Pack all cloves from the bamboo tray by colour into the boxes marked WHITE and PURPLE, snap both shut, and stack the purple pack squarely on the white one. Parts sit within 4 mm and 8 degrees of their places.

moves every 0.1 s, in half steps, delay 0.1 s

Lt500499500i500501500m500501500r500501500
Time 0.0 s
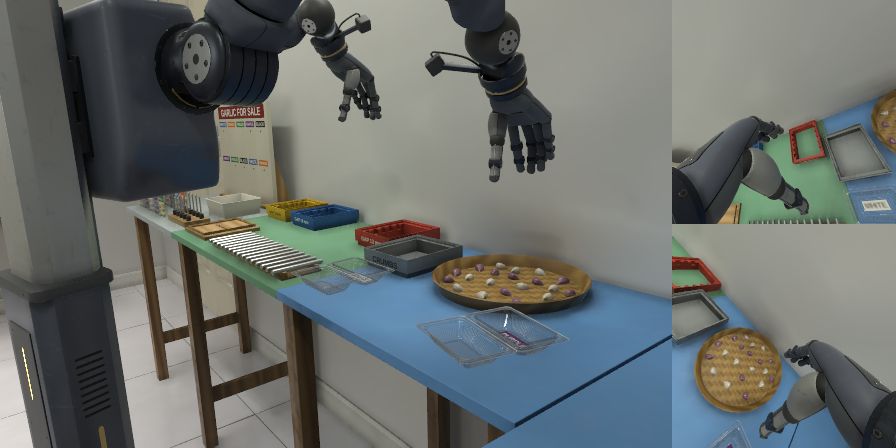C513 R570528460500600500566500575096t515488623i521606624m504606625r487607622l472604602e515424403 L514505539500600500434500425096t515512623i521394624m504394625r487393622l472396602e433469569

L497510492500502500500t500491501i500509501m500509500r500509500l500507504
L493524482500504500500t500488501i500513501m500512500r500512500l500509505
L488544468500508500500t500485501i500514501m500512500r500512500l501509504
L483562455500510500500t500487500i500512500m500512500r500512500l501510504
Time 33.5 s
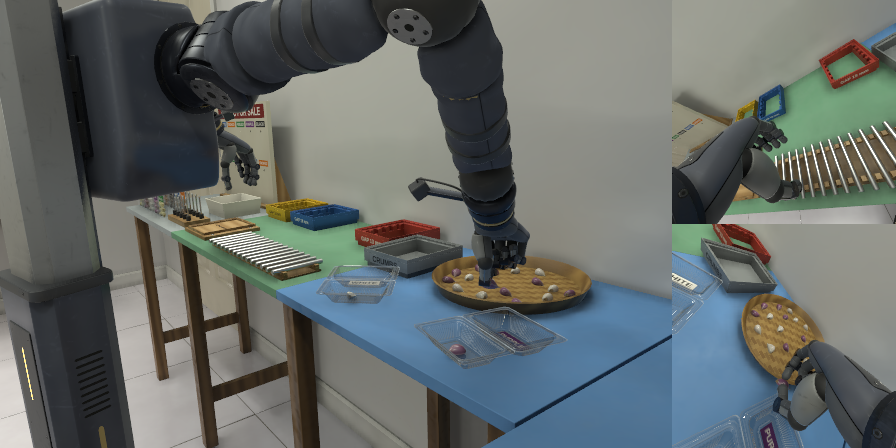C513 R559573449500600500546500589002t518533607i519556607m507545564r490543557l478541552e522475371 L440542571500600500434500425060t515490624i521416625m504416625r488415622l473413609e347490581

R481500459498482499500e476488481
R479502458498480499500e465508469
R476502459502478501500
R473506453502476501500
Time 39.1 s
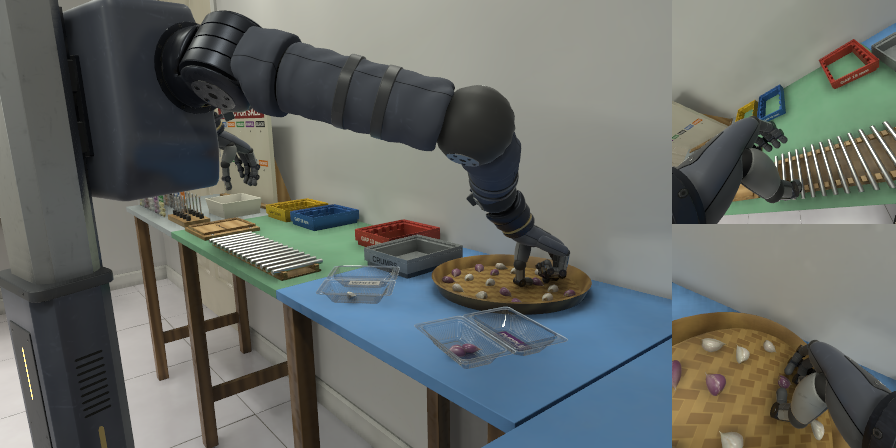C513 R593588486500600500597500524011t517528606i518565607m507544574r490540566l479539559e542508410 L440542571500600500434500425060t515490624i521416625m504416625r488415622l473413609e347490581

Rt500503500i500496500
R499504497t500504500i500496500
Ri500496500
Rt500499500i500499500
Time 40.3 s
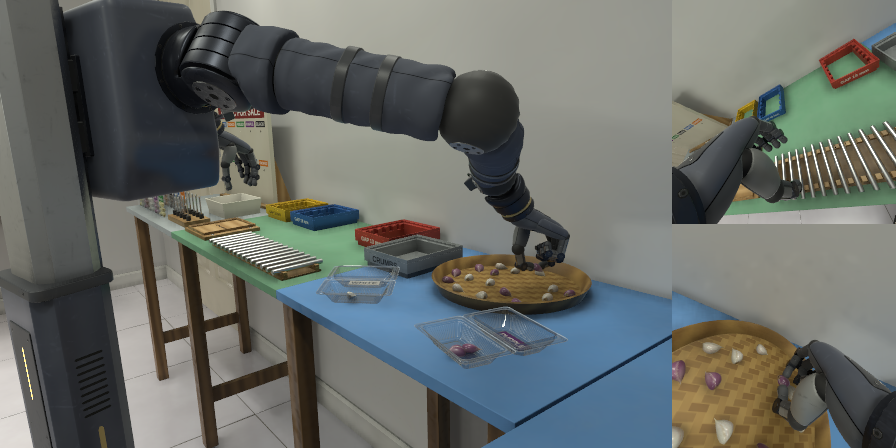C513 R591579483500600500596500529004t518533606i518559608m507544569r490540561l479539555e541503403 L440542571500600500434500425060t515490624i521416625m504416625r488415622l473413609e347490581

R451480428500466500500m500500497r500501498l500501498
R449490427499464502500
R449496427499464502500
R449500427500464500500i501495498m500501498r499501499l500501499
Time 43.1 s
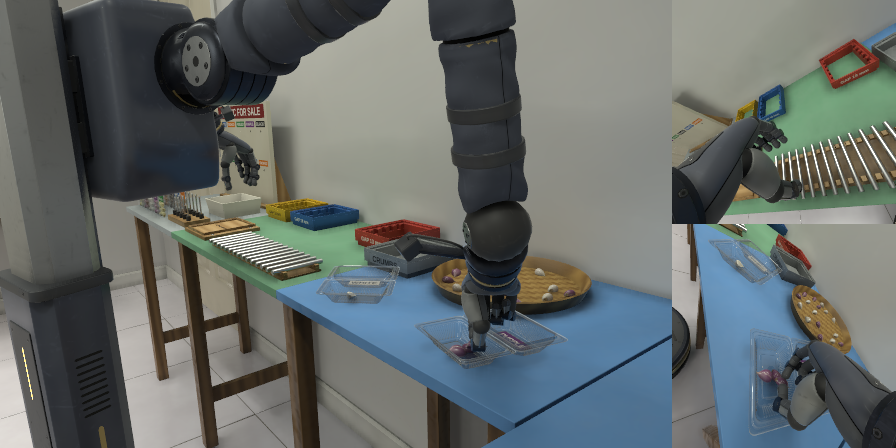C513 R546584419500600500521500598002t518534607i519557607m507545563r490542557l478541551e527461382 L440542571500600500434500425060t515490624i521416625m504416625r488415622l473413609e347490581

hold
Re493502490
Re487506481
Re482506477
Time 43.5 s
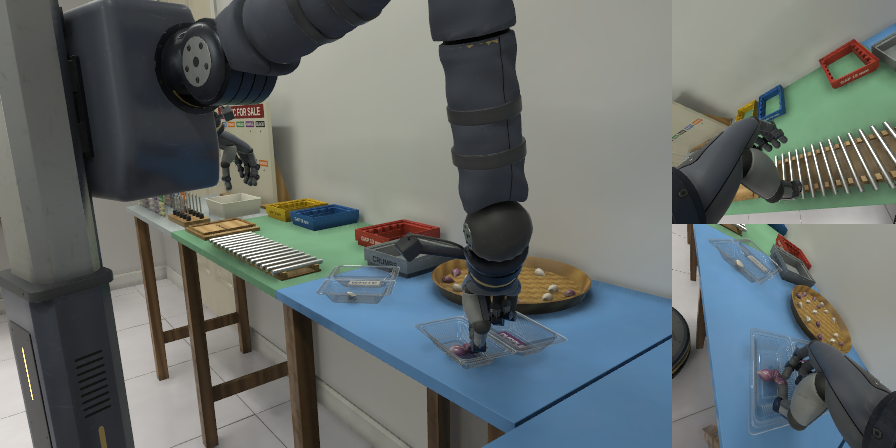C513 R546584419500600500521500598002t518534607i519556607m507545563r490542557l478541551e527461381 L440542571500600500434500425060t515490624i521416625m504416625r488415622l473413609e347490581

Re483508479
Re483508479
Re483508479
Re483508479
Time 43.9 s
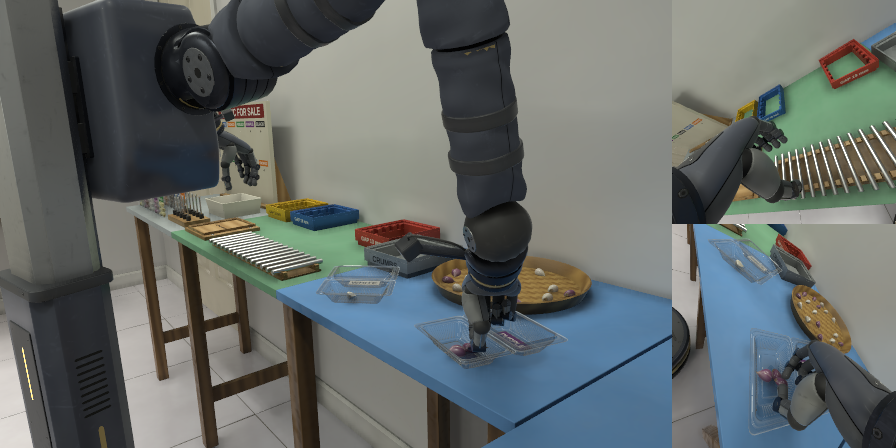C513 R546584419500600500521500598002t518534607i519556607m507545563r490542557l478541551e523463376 L440542571500600500434500425060t515490624i521416625m504416625r488415622l473413609e347490581

Re486510483
Re484508482
Re487508485
Re487512485
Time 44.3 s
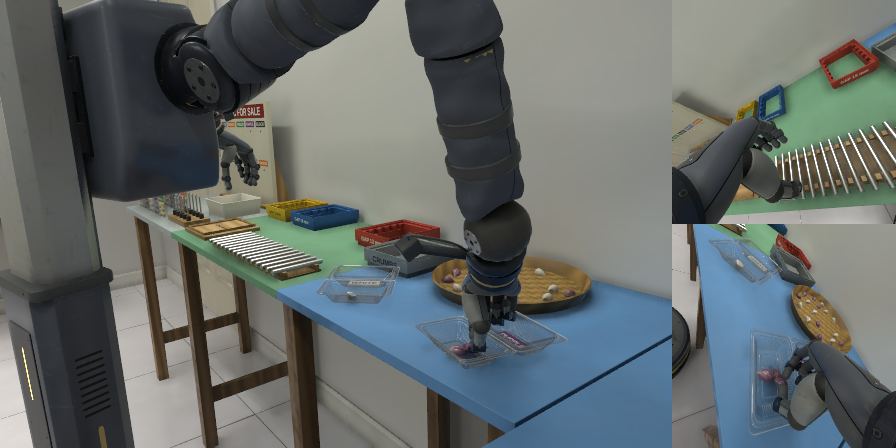C513 R546584419500600500521500598002t518534607i519556607m507545563r490542557l478541551e520465372 L440542571500600500434500425060t515490624i521416625m504416625r488415622l473413609e347490581

Re485510485
Re485510485
Re483510484
Rt500502499i500498499
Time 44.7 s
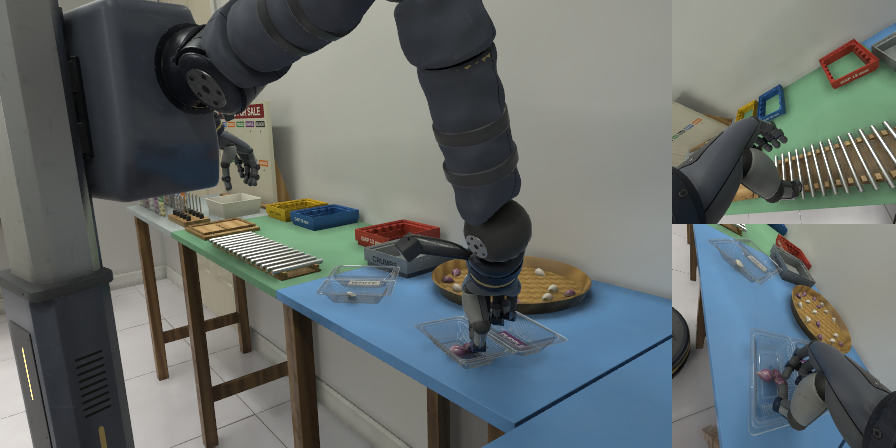C513 R546584419500600500521500598002t518534607i519556607m507545563r490542557l478541551e517467369 L440542571500600500434500425060t515490624i521416625m504416625r488415622l473413609e347490581

R498498499t500500499i500499500
Rt500498500i500502500
R499496502t500497501i500503500
R501488503t500495500i500507500m500500501r500500501l500500501
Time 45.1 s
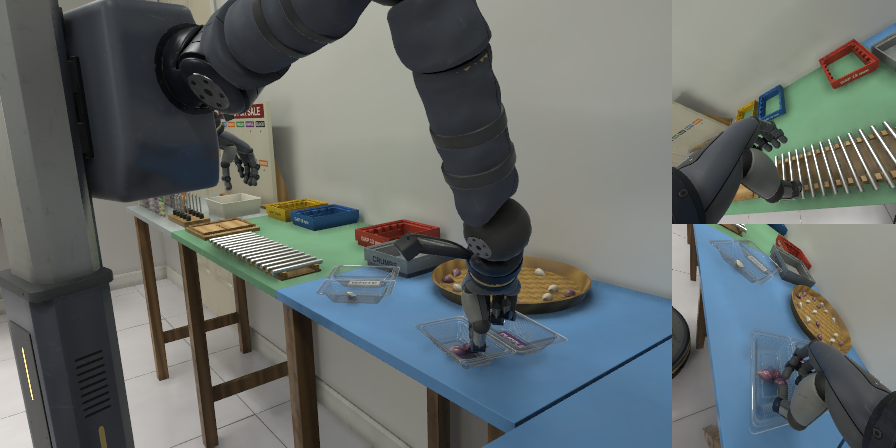C513 R546584419500600500521500598003t518533606i519557608m507545563r490542557l478541551e515468367 L440542571500600500434500425060t515490624i521416625m504416625r488415622l473413609e347490581

R502472501500502500500t499491500i498512500m500499505r500499502l500500503
R507460510500510500500t499492501m500498507r500498506l500499503
R517458527500522500500t499496500m500499507r500500504l501498505
R525466537500530500500m499500505r500500503l501499504
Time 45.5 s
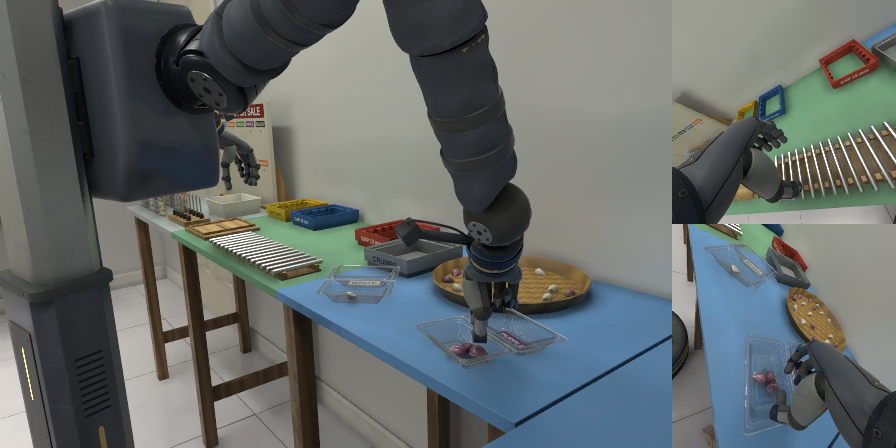C513 R547579420500600500524500597017t517524607i518568607m507544568r490541559l478541554e514463368 L440542571500600500434500425060t515490624i521416625m504416625r488415622l473413609e347490581

R530480542500534500500m499500504r500500502l500500503
R531490544500536500500r500500502l500500502
R530496546500538500500m500500501r500500502
R529498543500538500500r500500502
